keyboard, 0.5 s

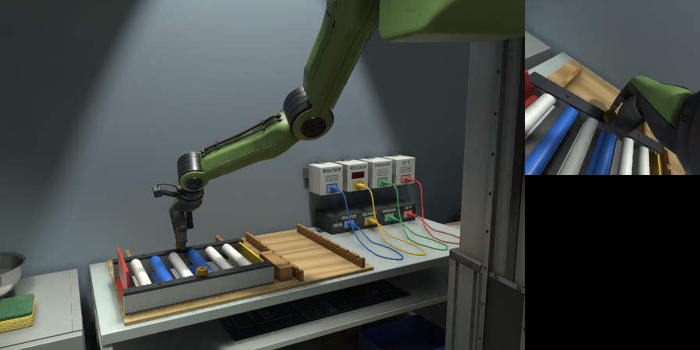R -214 358 1059, 0 100 0, -39 0 92, 15, tips 16 27 124, 15 69 125, 7 45 70, -10 41 62. Base. Camera 437, 0 18 98, 100 3 0

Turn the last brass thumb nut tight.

> x15 thumb -10 13 0 index 11 -13 -1
